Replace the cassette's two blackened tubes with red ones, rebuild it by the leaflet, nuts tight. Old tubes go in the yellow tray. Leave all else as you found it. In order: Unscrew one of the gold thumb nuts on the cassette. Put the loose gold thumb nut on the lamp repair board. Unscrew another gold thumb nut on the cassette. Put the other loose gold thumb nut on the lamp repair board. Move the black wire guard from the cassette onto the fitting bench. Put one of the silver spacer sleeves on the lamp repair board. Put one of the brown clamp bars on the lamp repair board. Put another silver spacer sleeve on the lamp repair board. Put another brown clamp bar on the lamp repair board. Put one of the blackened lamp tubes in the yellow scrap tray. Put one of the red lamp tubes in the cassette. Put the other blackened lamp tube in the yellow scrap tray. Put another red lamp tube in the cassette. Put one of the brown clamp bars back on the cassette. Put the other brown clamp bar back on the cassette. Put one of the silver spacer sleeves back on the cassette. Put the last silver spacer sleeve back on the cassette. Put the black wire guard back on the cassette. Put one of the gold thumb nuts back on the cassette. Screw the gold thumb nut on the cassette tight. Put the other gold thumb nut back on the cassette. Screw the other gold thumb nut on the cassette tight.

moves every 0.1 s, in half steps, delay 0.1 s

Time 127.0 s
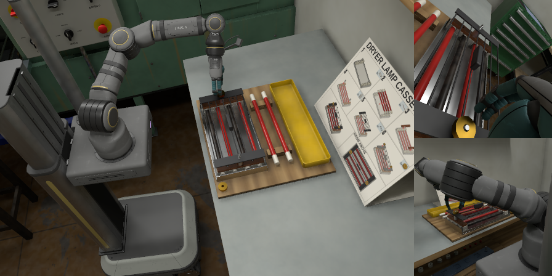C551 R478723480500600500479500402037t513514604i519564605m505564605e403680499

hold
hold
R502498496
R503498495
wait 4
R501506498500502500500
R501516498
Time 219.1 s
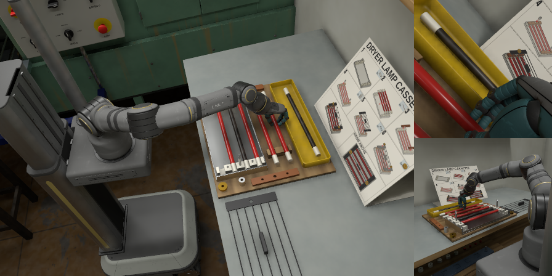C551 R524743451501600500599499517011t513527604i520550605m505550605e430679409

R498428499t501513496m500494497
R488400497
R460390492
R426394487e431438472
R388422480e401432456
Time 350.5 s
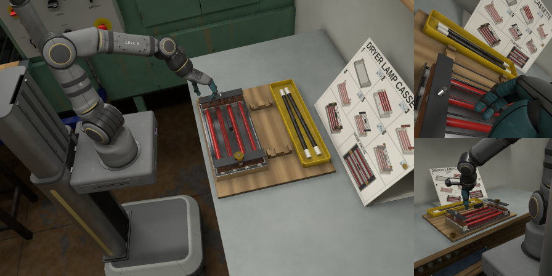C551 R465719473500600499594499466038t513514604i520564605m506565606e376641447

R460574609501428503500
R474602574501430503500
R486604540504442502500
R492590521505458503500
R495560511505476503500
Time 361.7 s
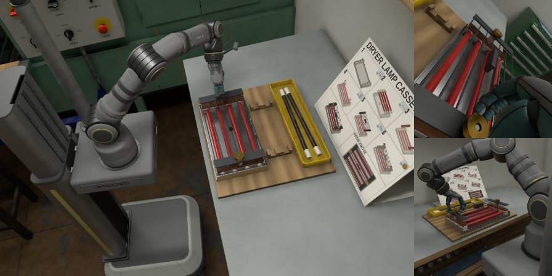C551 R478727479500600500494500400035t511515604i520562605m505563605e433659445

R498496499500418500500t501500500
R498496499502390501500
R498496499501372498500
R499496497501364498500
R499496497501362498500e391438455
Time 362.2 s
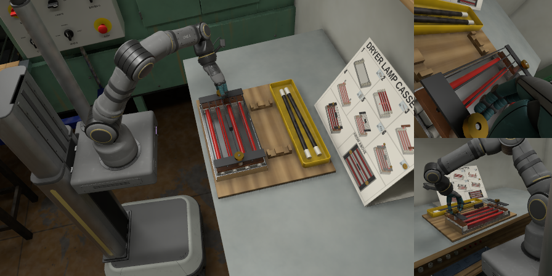C551 R478727480500600501553501415035t513515604i520563605m506563605e421648438

R499494497500362500500
R498494499500368500500
R496496498500374500500
R498498499500388500500
R501498498501406498500
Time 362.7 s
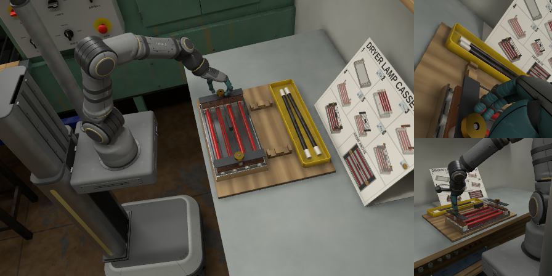C551 R478726480499600500598501481035t513515604i520563605m506563605e403640434

R505498498502420496500
R507496499502428496500
R507496499502430496500
R505498498501428498500
R505498498503426499500
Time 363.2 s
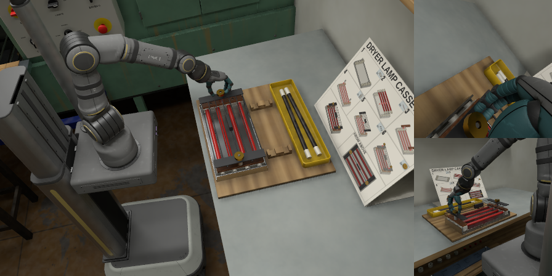C551 R477726479499600499591501541036t513515604i520563605m506563605e395639437

R505500498503420499500
R504500502503404499500e569520420
R502500501503386499500
R503502499503372499500
R502504496503364499500
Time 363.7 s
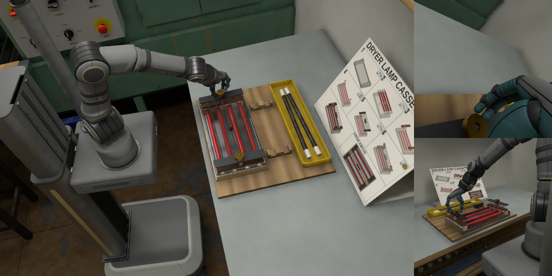C551 R478726480499600500550501586035t513515604i520563605m506563605e408643422

R502504496503362499500
R502504496501360498500
R502504496500362500500
R502504496500364500500t500502500i500498500m500498500
R502502496500378500500t500505500i500495500m500495500
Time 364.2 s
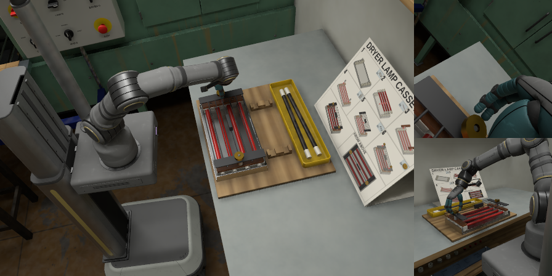C551 R478727480500600501461500592035t513515604i520563605m506563605e431660415

R501502498500402500500
R501500498497454501500t500504500i500495500m500495500
R500500500497510501500t500504500i500495500m500495500
R498498499498568499500t500499500i500495500m500495500
R498498499500612500500t500502500i500499500m500499500
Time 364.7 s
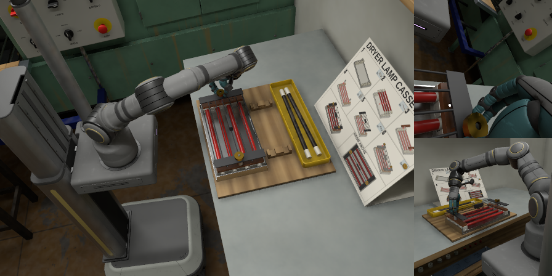C551 R478727479500600500424500565025t513520604i520557605m506557605e438666419

R499498497500638500500t501509498i500498499m499497498
R501498498502650501500t502516496i499496498m499495497
R501498498500654500500i499495498
R501498498500656500500t502515496i499493498m500493498
R501498498499656502500
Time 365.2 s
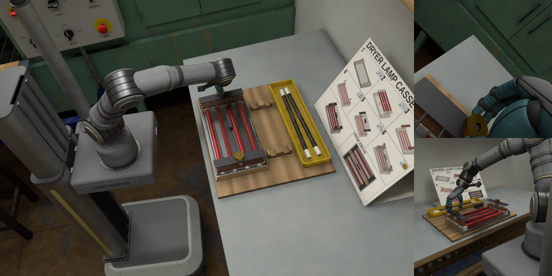C551 R478727480500600500498500600022t512521604i520556605m505556605e420651415

R499500497499652502500i499494499
R500498496500632500500
R500496496501606498500
R499496497501584498500
R499496497501572498500
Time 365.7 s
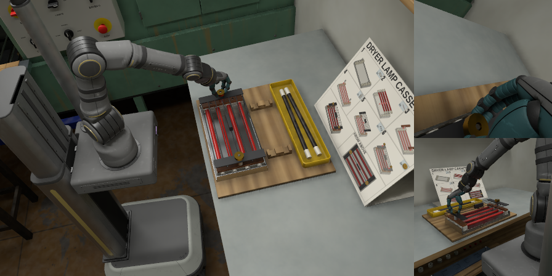C551 R478727479499600500580501560022t512522604i520556605m505557605e398639434

R498496499500568500500
R500496500500572500500
R501498498498576499500t502512497i499491498m499491497
R501498498496580498500
R503498499496594498500
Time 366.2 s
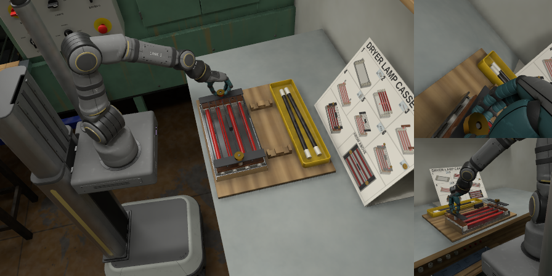C551 R478727480498600501599502515022t512523604i520557606m505558606e395639438

R504498497496616498500
R504500497498636499500
R502500496496648498500
R501502498496652498500
R499502497496654500500
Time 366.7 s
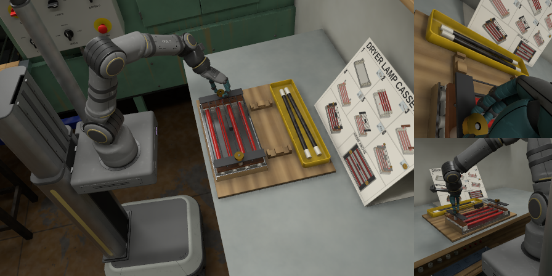C551 R478727480499600503575502434022t513522604i520556606m505557605e417646438

R498502499495642502500
R498500499495620502500
R498500499495588502500t501507499i499496499m500496499e553548529
R498500499496554503500t499500500i500499500m500499500
R498500499497528501500t500499500i500501500m500501500
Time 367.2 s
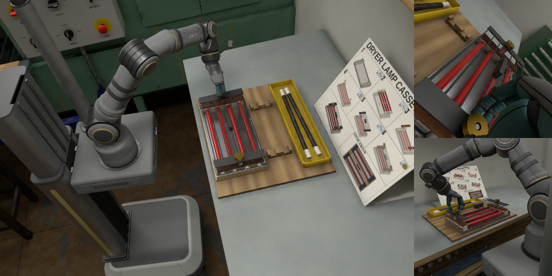C551 R478727480501600501506501400022t513522604i520556606m505556605e429655445

Rt500499500i500502500m500502500
Rt500498500i500502500m500502500
Rt500497500i500502500m500503500
Rt500495500i499506500m500505500
Rt500497500i499507499m500504500
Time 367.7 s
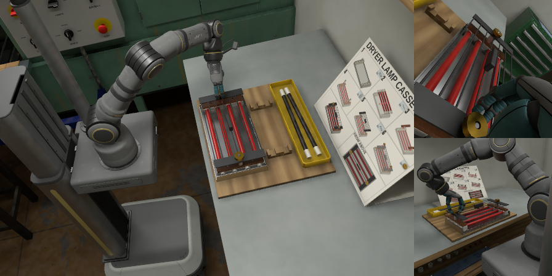C551 R478727480500600500494500400029t513518605i521559606m505560606e432658446

Ri500503500
R501498498502496501500
R501498498502476501500i500499500
R502498496500452500500
R500500496500418500500
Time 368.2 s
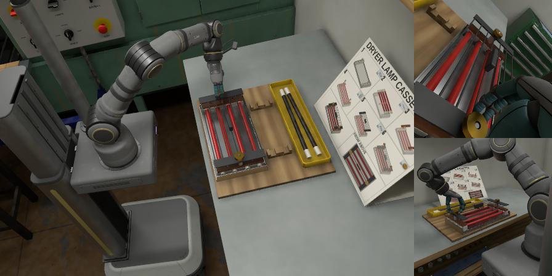C551 R478727480500600500497500400035t513516605i520564606m505564606e431657446

R500498496500390500500m501500500
R499496497500372500500e420438453
R499494497500364500500
R498494499500362500500
R498496499500362500500
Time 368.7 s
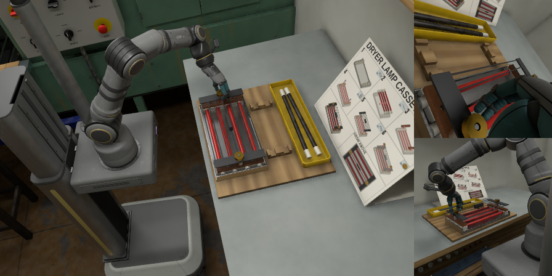C551 R478727479500600501561501421035t513516605i520563605m506563606e420647439

R498496499500366500500
R497498496500372500500
R499496497501388498500
R504496497504406497500
R505496498504422497500
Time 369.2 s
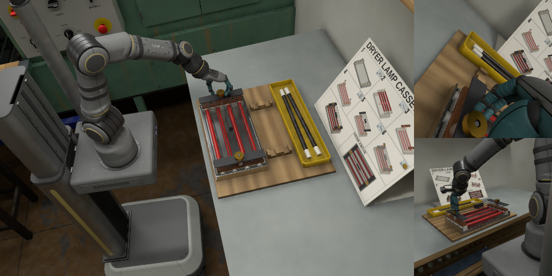C551 R477727479498600499600502497035t513516605i520563605m506563606e398639437

R507496499504430497500
R506496496502432496500
R505498498501430498500
R505498498501428498500
R504500500501426498500
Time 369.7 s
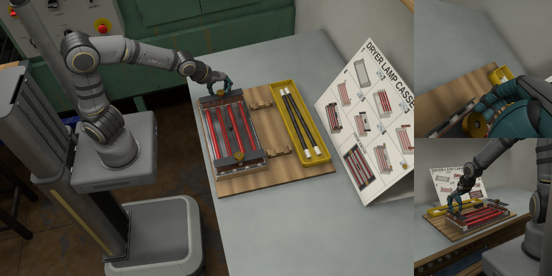C551 R477726479499600500589501545035t513516605i520563605m506563606e395639437

R504500502503412499500e559514441
R502502501503392499500
R502500501503374499500
R503500499503364499500
R504502497503362499500
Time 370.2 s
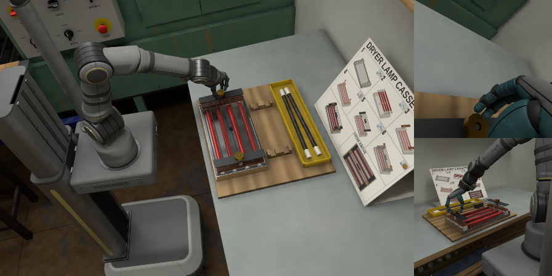C551 R478727479499600499546501589035t513516605i520563605m506563606e407642426

R502504496503362499500
R503504495500362500500
R502504496500362500500t500502500i500499500m500498500
R502502496500374500500t500505500i500495500m500494500
R501502498500394500500t500505500i500495500
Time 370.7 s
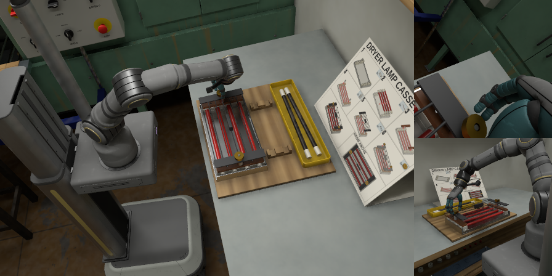C551 R478727479500600501447500585034t513517605i520563605m506562606e433660419

R501500498499442502500t500505500i500495500m500494500
R498500499497498501500t500505500i500495500m500494500
R498500499497558501500t500499500i500495500m500499500
R498498499498604499500t500502500i500499500m500497499
R501498498500634500500t501509498i499498499m499495498
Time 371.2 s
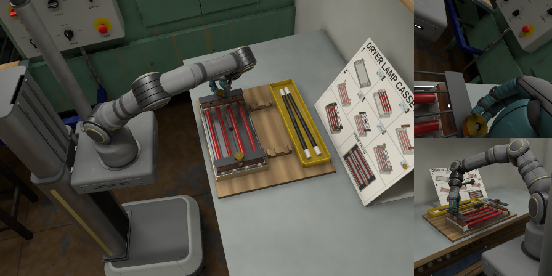C551 R478727479500600500433500574025t513519605i520556606m506557606e433660419

R501498498500650500500t501515496i499496498m499492497
R501498498502656501500t502517495i499494498m499491496
R501498498500656500500i499493498m500490496
R501498498500650500500
R502498496500644500500
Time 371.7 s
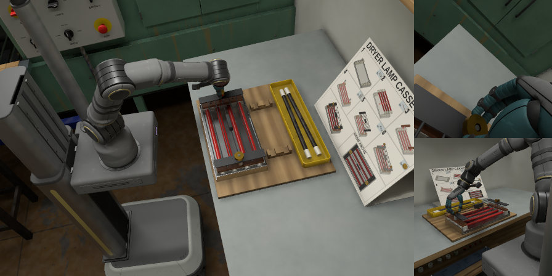C551 R478727480500600500525500597022t513522605i520555605m506556606e410644423

R500498496500630500500
R500496496500608500500
R500496496500586500500
R499496497500572500500
R499496497500566500500
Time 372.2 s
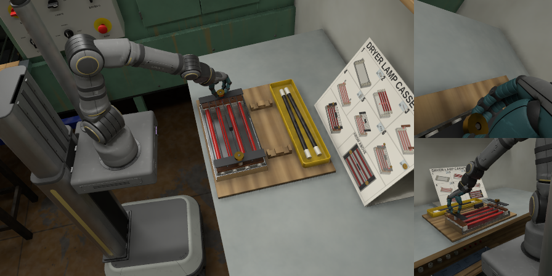C551 R478727479499600500586501551021t514523604i520556605m506557606e396639437

R499496497498568499500
R499496497498574499500
R501496498498578499500t500513496
R501498498497584496500
R502498496497602496500
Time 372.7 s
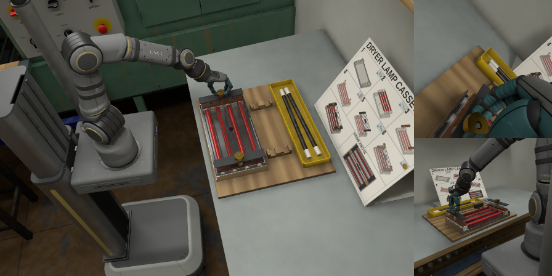C551 R478727480498600501600502505021t514524604i520557605m506558606e397639437

R502498496496624498500
R502500496498642499500
R502500496496650498500
R502500496496654500500
R499500497495652502500
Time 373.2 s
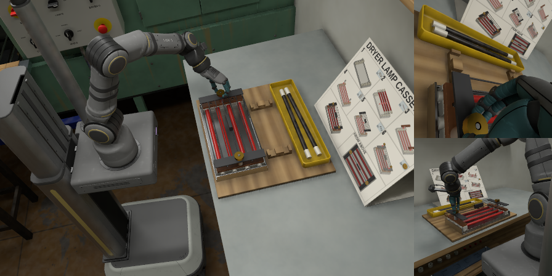C551 R478727480499600503577502436022t514522604i520556605m506557606e414644438

R499500497495634502500
R496500498495608502500t500512497i499495499m499492497e565556535
R498500499497572501500t500505499i500498500m500497499
R498498499500540500500t500499500i500501500m500501500
R499498497500518500500t500499500i500501500m500501500
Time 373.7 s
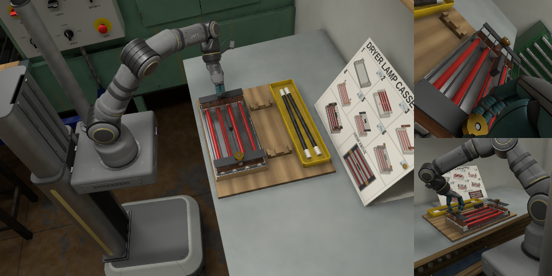C551 R478727479500600500502500400022t514521604i520556605m506557606e430656446

Rt500498500i500502500m500502500
R499500497t500498500i500502500m500502500
Rt500495500i500505500m500506500
Rt499496500i500505500m500505500
hold
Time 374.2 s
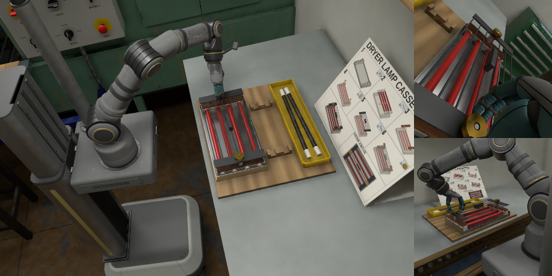C551 R478727479500600500494500400030t514518605i520560605m506561606e431657447

R501498498500498500500m499500499
R500500500500480500500
R500500500500454500500
R501500498500420500500
R501498498500392500500
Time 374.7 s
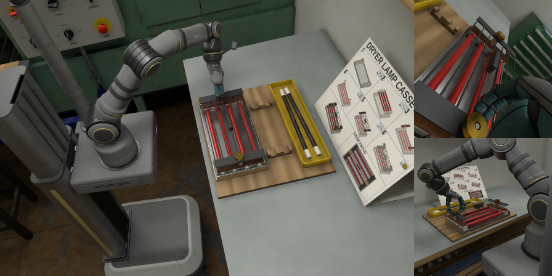C551 R478727480500600500507500400035t513515605i520563605m505563605e429654445

R499496497500374500500e420440453
R499494497501364498500
R499494497501362498500
R499494497500362500500
R496496498500364500500
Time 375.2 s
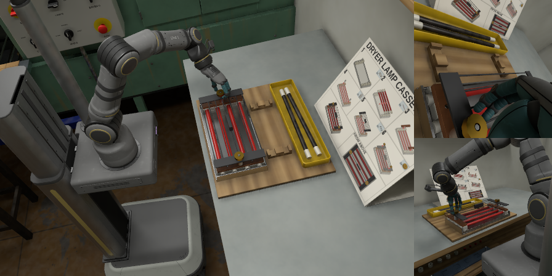C551 R478727479500600501579500439035t513515605i520563605m505563605e410643437

R496496498500368500500
R498496499503384499500
R503496499503404499500
R505496498504420497500
R508496497502430496500
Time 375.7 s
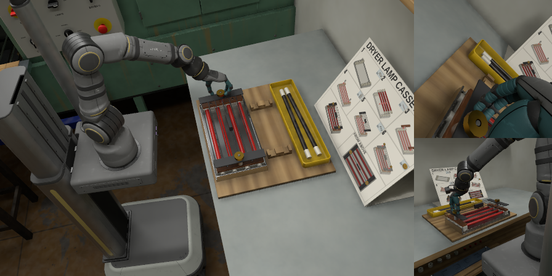C551 R477727479498600500600502510036t513515605i520563605m505563605e395639438

R506496496502432496500
R505498498501432498500
R505500498501430498500
R504500500501428498500
R504500502503414499500
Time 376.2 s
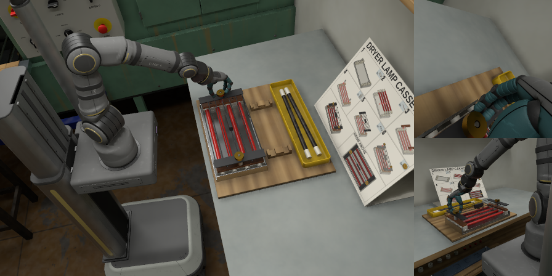C551 R478727479499600499582501557036t513515605i520563605m505563605e397639436

R502500501503394499500e576520432
R502500501503376499500
R503502499504366497500
R504502497503362499500
R502502496503360499500
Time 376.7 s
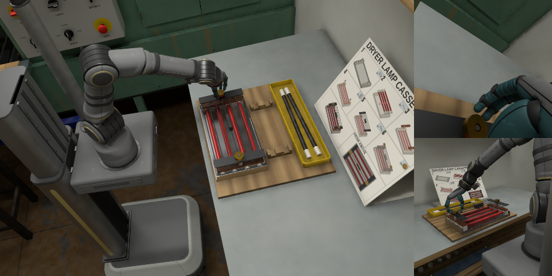C551 R478727480500600500531500595036t513515605i520563605m505563605e410643425

R503502495500360500500
R502502496500362500500t500501500i500499500
R502502496500374500500t500505500i500495500m500496500
R502502496500392500500
R501502498500436500500t500505500i500495500m500496500
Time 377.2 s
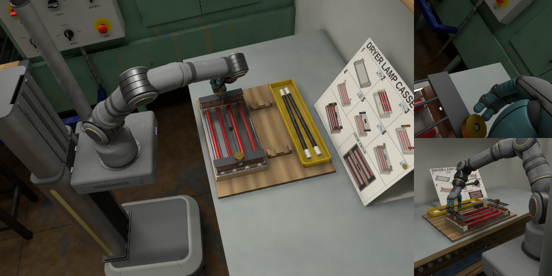C551 R478727479500600501436499577031t513518605i520561605m505561605e435661422

R500500500497492501500t500504500i500495500m500496500
R498500499497552501500t500504500i500495500m500496500
R498498499498602499500t500499500i499499500m500496500
R499498497500632500500t500504499i499498499m500499500
R501498498500648500500t501511497i499496498m500497498
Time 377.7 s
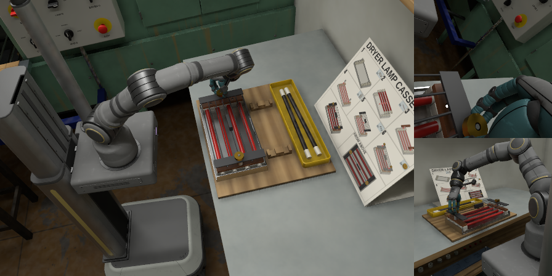C551 R478727479500600500438500578024t513520605i521556606m505557605e433659421

R501500498502654501500t502517495i499493498m500495497
R501500498500656500500t502516496m500494498
R501498498500648500500
R502498496500638500500
R500498496500626500500i499493498m499494498
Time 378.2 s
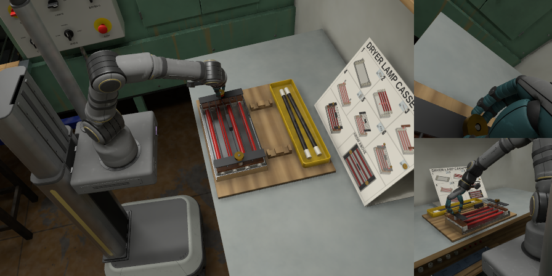C551 R478727480500600500533500595022t512522604i520555605m505557605e410643425

R500498496500606500500
R502496496500588500500
R501496498500574500500t502513496m500492497
R501496498500568500500
R501496498500566500500
